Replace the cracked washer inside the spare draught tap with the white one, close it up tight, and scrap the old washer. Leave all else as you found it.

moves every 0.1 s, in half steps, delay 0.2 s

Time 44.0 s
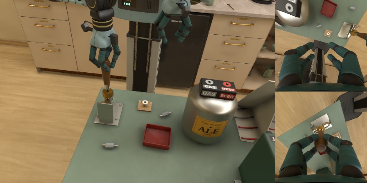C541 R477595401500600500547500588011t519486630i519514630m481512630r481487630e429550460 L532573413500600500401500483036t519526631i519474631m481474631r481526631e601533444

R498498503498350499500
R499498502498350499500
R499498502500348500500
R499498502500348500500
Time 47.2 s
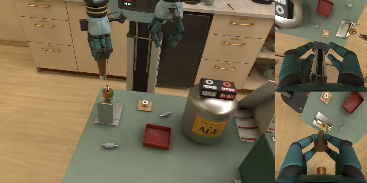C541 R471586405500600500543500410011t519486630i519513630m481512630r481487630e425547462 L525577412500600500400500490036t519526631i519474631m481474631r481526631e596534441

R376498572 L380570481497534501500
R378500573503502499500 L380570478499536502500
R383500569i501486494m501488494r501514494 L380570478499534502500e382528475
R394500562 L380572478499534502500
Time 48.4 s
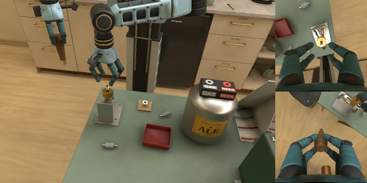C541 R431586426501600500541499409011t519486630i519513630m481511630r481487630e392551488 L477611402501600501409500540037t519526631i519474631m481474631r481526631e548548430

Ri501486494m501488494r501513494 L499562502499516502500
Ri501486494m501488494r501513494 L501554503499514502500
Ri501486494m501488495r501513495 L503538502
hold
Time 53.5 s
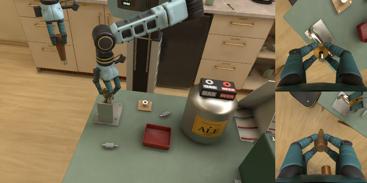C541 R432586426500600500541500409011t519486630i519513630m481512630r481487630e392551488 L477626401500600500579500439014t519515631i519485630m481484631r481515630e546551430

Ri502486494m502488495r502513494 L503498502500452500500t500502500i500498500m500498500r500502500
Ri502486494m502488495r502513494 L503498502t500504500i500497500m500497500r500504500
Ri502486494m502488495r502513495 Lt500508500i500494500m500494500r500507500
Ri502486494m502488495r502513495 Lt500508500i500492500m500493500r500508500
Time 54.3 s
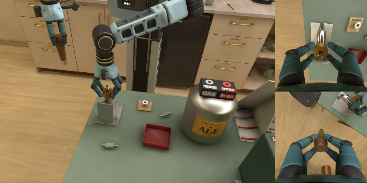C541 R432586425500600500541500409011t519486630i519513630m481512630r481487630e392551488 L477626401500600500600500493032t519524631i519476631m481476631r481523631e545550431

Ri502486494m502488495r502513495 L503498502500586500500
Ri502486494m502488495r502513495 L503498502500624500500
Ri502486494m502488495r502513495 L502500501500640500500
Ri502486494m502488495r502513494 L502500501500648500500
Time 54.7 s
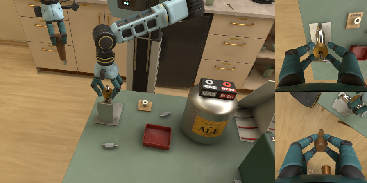C541 R432586426500600500541500409011t519486630i519513630m481512630r481487630e392551488 L477626401500600500597500475032t519524631i519476631m481476631r481524631e546550430

Ri502486494m502488495r502513494 L502498501500650500500
Ri502486494m502488495r502513494 L503498502500650500500
Ri502486494m502488495r502513495 L503498502500650500500
Ri502486494m502488495r502513495 L503498502500650500500
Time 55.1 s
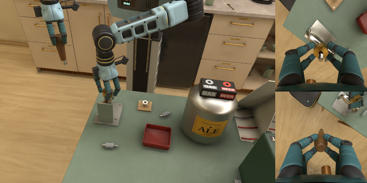C541 R432586426500600500541500409011t519486630i519513630m481512630r481487630e392551488 L477626401500600500549500413031t519524631i519476631m481476631r481524631e546552430

Ri502486494m502488495r502513495 L503500502499650502500e498506499
Ri502486494m502488495r502513494 L502500504499650502500
Ri502486494m502488495r502513494 L503500502499650502500
Ri502486494m502488495r502513494 L502498501500650500500
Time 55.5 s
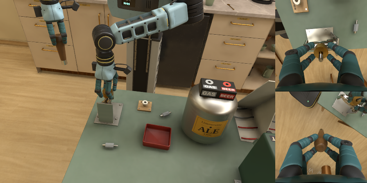C541 R432586426500600500541500409011t519486630i519513630m481512630r481487630e392551488 L477626401500600500469501405031t519524631i519476631m481476631r481524631e547554430

Ri502486494m502488495r502513495 L502498501500650500500
Ri502486494m502488495r502513495 L503498502500650500500
Ri502486494m502488495r502513495 L503498502499650502500
Ri502486494m502488495r502513494 L503498502499650502500
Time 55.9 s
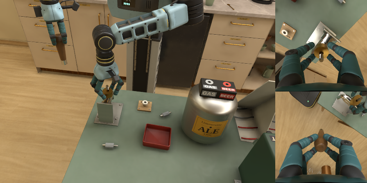C541 R432586426500600500541500409011t519486630i519513630m481512630r481487630e392551488 L477626401500600500409500460031t519524631i519476631m481476631r481524631e547555430

Ri502486494m502488495r502513494 L503500502499650502500
Ri502486494m502488495r502513494 L503500502500650500500
Ri502486494m502488495r502513495 L502500501500650500500
Ri502486494m502488495r502513495 L502498501500650500500
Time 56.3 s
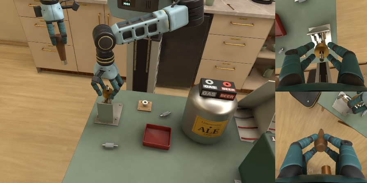C541 R432586426500600500541500409011t519486630i519513630m481512630r481487630e392551488 L477626401500600500409500541031t519524631i519476631m481476631r481524631e547556430

Ri502486494m502488495r502513495 L503498502500650500500
Ri502486494m502488495r502513494 L503498502500652500500
Ri502486494m502488495r502513494 L503498502500650500500e497500501
Ri502486494m502488495r502513494 L503498502500650500500
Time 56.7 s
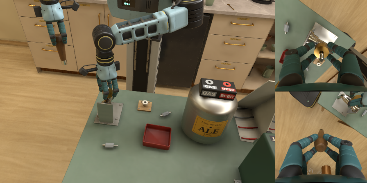C541 R432586426500600500541500409011t519486630i519513630m481512630r481487630e392551488 L477626401500600500469500595031t519524631i519476631m481476631r481524631e547557430

Ri502486494m502488495r502513495 L502498501500646500500t500495500i500504500m500505500r500496500
Ri502486494m502488495r502513495 L501498503500620500500
Ri502486494m502488495r502513495 L501498503500586500500t500495500i500504500m500505500
Ri502486494m502488495r502513494 L501498503500550500500t500495500i500504500m500505500r500496500
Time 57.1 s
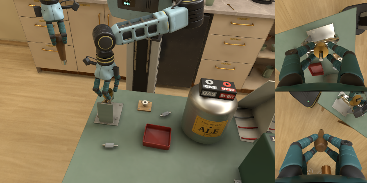C541 R432586426500600500541500409011t519486630i519513630m481512630r481487630e392551488 L477626401500600500550500587030t519523631i519477631m481477631r481523631e548557430

Ri502486494m502488495r502513494 Lt500495500i500504500m500505500
Ri502486494m502488495r502513494 Lt499500500i500504501m500502500r500496501
Ri502486494m502488495r502513495 Li500501501m500499500r500496501
Ri502486494m502488495r502513495 Lt500496499i500502499m500504499r500498499
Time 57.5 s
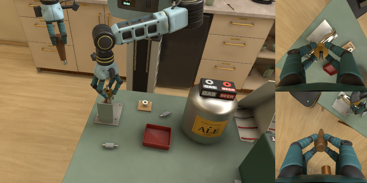C541 R432586426500600500541500409011t519486630i519513630m481512630r481487630e392551488 L477626401500600500578500562019t519517631i519481631m481483631r481519631e547557430

Ri502486494m502488495r502513495 Lt500491498i500508497m500510497r500493497
Ri502486494m502488496r502513495 L503500502500478500500t500488496i500514494m500517494r500487494
Ri502486494m502488496r502513495 L502500501500434500500t500488495i500516494m500517493r500485494
Ri502486494m502488495r502513494 L502498501500392500500
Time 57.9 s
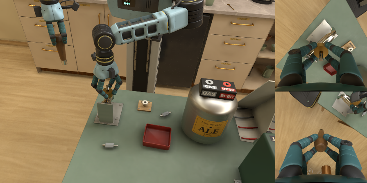C541 R432586426500600500541500409011t519486630i519513630m481512630r481487630e392551488 L477625401500600500579500561017t519516631i519483631m481484631r481517631e547557430

Ri502486494m502488495r502513495 L503498502499366502500
Ri502486494m502488495r502513495 L503498502499356502500t499490496
Ri502486494m502488495r502513495 L503498502499352502500
Ri502486494m502488495r502513494 L503498502500350500500
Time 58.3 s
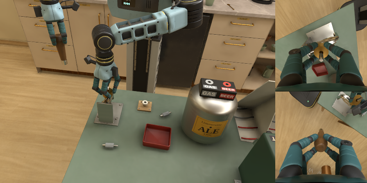C541 R432586426500600500541500409011t519486630i519513630m481512630r481487630e392551488 L477626401501600500543500591014t519514631i519484630m481485631r481516630e547557430

Ri502486494m502488495r502513494 L502498501500350500500e493494500
Ri502486494m502488494r502513494 L502498501500350500500
Ri502486494m502488495r502513495 L503498502500350500500
Ri502486494m502488495r502513495 L503498502500350500500
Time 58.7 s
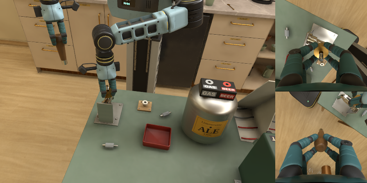C541 R432586426500600500541500409011t519486630i519513630m481512630r481487630e392551488 L477626401500600500462500593014t519514631i519484630m481485631r481516630e547557430

Ri502486494m502488495r502513495 L503498502500350500500
Ri502486494m502488495r502513494 L503498502499348502500
Ri502486494m502488495r502514494 L503500502499348502500
Ri502486494m502488495r502514494 L503500502500348500500e492490502
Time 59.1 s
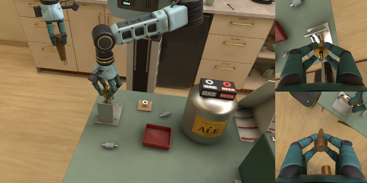C541 R432586426500600500541500409011t519486630i519513630m481511630r481487630e392551488 L477626401500600500406500534014t519514631i519484630m481485631r481516630e547556430

Ri502486494m502488495r502513495 L502500501500350500500
Ri502486494m502488495r502513495 L502500501501350498500
Ri502486494m502488495r502513494 L502500501500350500500
Ri502486494m502488495r502514494 L503500502500350500500
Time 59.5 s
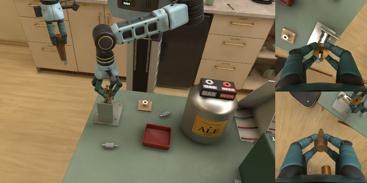C541 R432586426500600500541500409011t519486630i519513630m481512630r481487630e392551488 L477626401500600500412500453014t519514631i519484630m481485631r481516630e547554430

Ri502486494m502488495r502514494 L503500502500350500500
Ri502486494m502488494r502513494 L503500502500350500500
Ri502486494m502488494r502513494 L502500501500350500500
Ri502486494m502488494r502513494 L503500502500350500500
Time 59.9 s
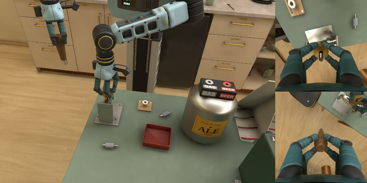C541 R432586426500600500541500409011t519486630i519513630m481512630r481487630e392551488 L477625401500600500476500403014t519514631i519484630m481485631r481516630e547553430

Ri502486494m502488495r502513495 L503500502500348500500
Ri502486494m502488495r502513495 L503500502500348500500
Ri502486494m502488495r502513495 L502500501500350500500
Ri502486494m502488495r502513494 L503500502500366500500t500495498i500508497m500509497r500492497
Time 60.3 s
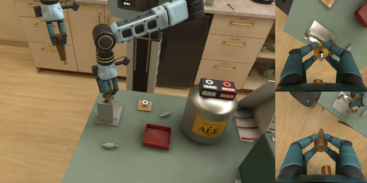C541 R432586426500600500541500409011t519486630i519513630m481512630r481487630e392551488 L477625401500600500556500417014t519514631i519484630m481485631r481516630e546552430

Ri502486494m502488495r502513494 L503498502500398500500t500499500i500501500m500501500r500499500
Ri502486494m502488495r502513494 L504498500500432500500t500502500i500498500m500498500r500502500
Ri502486494m502488495r502513495 Lt500504500i500496500m500496500r500504500
Ri502486494m502488495r502513495 Lt500508500i500493500m500493500r500507500
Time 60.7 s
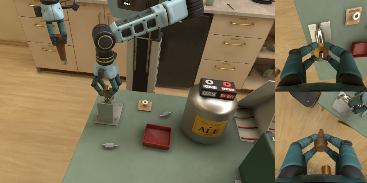C541 R432586426500600500541500409011t519486630i519513630m481512630r481487630e392551488 L477625401500600500597500478015t519515631i519484631m481484631r481516630e545550431

Ri502486494m502488495r502513495 Lt499508500i500492500m500493500r500508500
Ri502486494m502488495r502513494 Lt499505500i500496500m500495500r500504500
Ri502486494m502488495r502513494 Lm500498500
Ri502486494m502488495r502513494 L501498503500504500500
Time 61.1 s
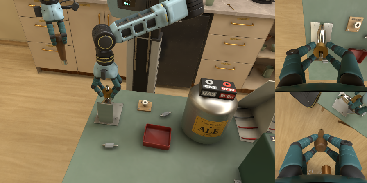C541 R432586426500600500541500409011t519486630i519513630m481512630r481487630e392551488 L477625401500600500600500493029t519522631i519477631m481478631r481523631e545550431

Ri502486494m502488495r502513495 L501498503500542500500r500499501
Ri502486494m502488495r502513495 L501498503502588501500
Ri502486494m502488495r502513495 L503498502502624501500
Ri502486494m502488495r502513494 L504500500500640500500
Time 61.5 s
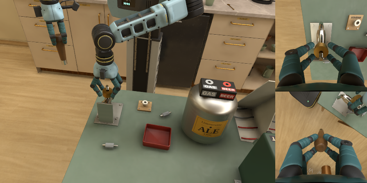C541 R432586426500600500541500409011t519486630i519513630m481512630r481487630e392551488 L477625401500600500598500482032t518524631i519476631m481476631r481524631e545550431

Ri502486494m502488495r502513494 L503498502500646500500
Ri502486494m502488495r502513494 L503500502500648500500
Ri502486494m502488495r502513495 L503500502500650500500e497504501
Ri502486494m502488495r502513495 L503500502499650502500
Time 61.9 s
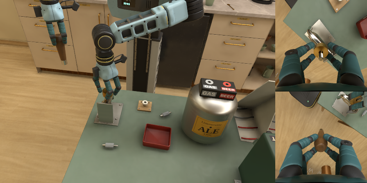C541 R432586426500600500541500409011t519486630i519513630m481512630r481487630e392551488 L477625401500600500558500419032t518524631i519476631m481476631r481523631e546552430

Ri502486494m502488495r502513495 L502498501499650502500
Ri502486494m502488495r502513494 L503498502500650500500
Ri502486494m502488495r502513494 L503498502500650500500
Ri502486494m502488495r502513494 L503498502500650500500
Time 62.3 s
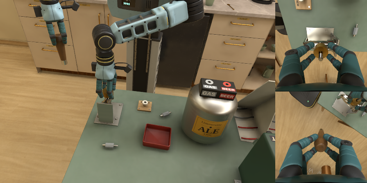C541 R432586426500600500541500409011t519486630i519513630m481512630r481487630e392551488 L477625401500600500479500402032t518524631i519476631m481476631r481523631e546552430

Ri502486494m502488495r502513495 L501498503499650502500
Ri502486494m502488495r502513495 L501500503499650502500
Ri502486494m502488495r502513495 L503500502500652500500
Ri502486494m502488495r502513495 L503498502500652500500
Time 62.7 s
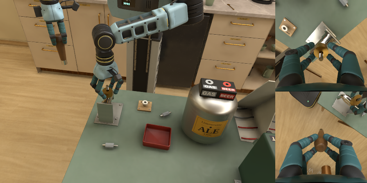C541 R432586426500600500541500409011t519486630i519513630m481512630r481487630e392551488 L477625401500600500413500450032t518524631i519476631m481476631r481523631e547554430

Ri502486494m502488495r502513494 L503498502500650500500
Ri502486494m502488495r502513494 L502498501499650502500
Ri502486494m502488495r502513494 L503500502499650502500
Ri502486494m502488495r502513495 L503498502500650500500
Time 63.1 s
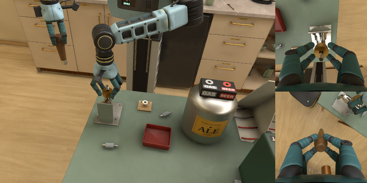C541 R432586426500600500541500409011t519486630i519513630m481512630r481487630e392551488 L477625401500600500405500531032t518524631i519476631m481476631r481523631e547555430

Ri502486494m502488495r502513495 L503498502500650500500
Ri502486494m502488495r502513495 L503498502500650500500
Ri502486494m502488495r502513494 L502500501500650500500
Ri502486494m502488495r502513494 L502500501500650500500
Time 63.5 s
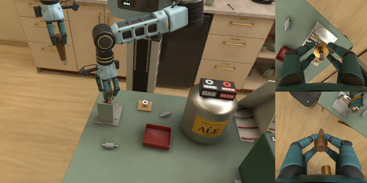C541 R432586426500600500541500409011t519486630i519513630m481512630r481487630e392551488 L477625401500600500460500591032t518524631i519476631m481476631r481523631e547556430

Ri502486494m502488495r502513494 L502500501500650500500
Ri502486494m502488495r502513495 L503498502500646500500t500496500i500504500m500505500r500494500
Ri502486494m502488495r502513495 L503498502500620500500t500495500
Ri502486494m502488495r502513495 L503498502500586500500i500504500m500505500r500494500
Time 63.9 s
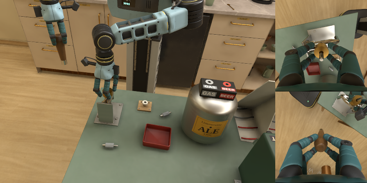C541 R432586426500600500541500409011t519486630i519513630m481512630r481487630e392551488 L477625401500600500541500591032t518524631i519476631m481476631r481523631e547557430

Ri502486494m502488495r502513494 L501498503500550500500t500495500i500504500m500505500r500494500
Ri502486494m502488495r502513494 Lt500495500i500504500m500505500r500494499
Ri502486494m502488495r502513494 Lt500501500i500504500m500505500r500499499
Ri502486494m502488495r502513495 Li500504500m500500499
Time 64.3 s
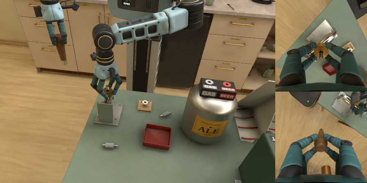C541 R432586426500600500541500409011t519486630i519513630m481512630r481487630e392551488 L477625401500600500578500563021t518518631i519481631m481482631r481517632e548558430

Ri502486494m502488495r502513495 Lt500497500i500501500m500503499r500495499
Ri502486494m502488495r502513495 Lt500492498i500506498m500509497r500488496
Ri502486494m502488495r502513495 L503498502500478500500t500488496i500513494m500516494r500482493
Ri502486494m502488495r502513494 L503498502500434500500t500489495i500516493m500518492r500481492e497492501
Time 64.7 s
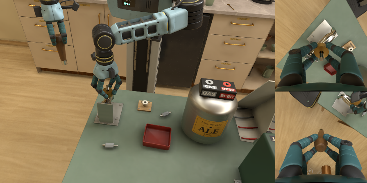C541 R432586425500600500541500409011t519486630i519513630m481512630r481487630e392551488 L477625401500600500579500561019t518518631i519483631m481483631r481517632e547558430

Ri502486494m502488495r502513494 L502498501500392500500t500490496i500515494m500518493r500483493
Ri502486494m502488495r502513494 L502498501500366500500
Ri502486494m502488495r503513495 L502498501499356502500m500516493
Ri502486494m502488495r503513495 L502498501499352502500
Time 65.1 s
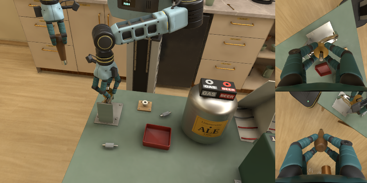C541 R432586426500600500541500409011t519486630i519513630m481512630r481487630e392551488 L477625401501600500551500586015t519516630i519485630m481485631r481515631e547557430

Ri502486494m503488495r503513495 L502498501499350502500
Ri502486494m503488495r503513494 L502498501500350500500
Ri502486494m503488495r503513494 L502498501500350500500
Ri502486494m503488495r503513494 L502498501500350500500
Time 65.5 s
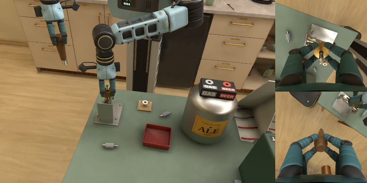C541 R432586426500600500541500409011t519486630i519513630m481512630r481487630e392551488 L477625401500600500472500596015t519516630i519485630m481485631r481515631e547556430

Ri503486494m503488495r503513495 L502498501500350500500
Ri503486494m503488495r503513495 L502498501500348500500
Ri503486494m503488495r503513495 L502498501500348500500
Ri503486494m503488495r503513495 L502498501498348499500e492490502
